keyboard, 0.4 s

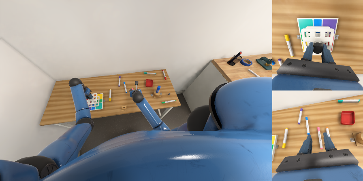R -19 714 431, -14 71 69, 98 0 20, 40. L -434 752 379, 0 100 0, -100 0 4, 31. Base. Camera 872, 0 86 52, 100 0 0

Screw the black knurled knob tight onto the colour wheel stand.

L> w1 e47 x31
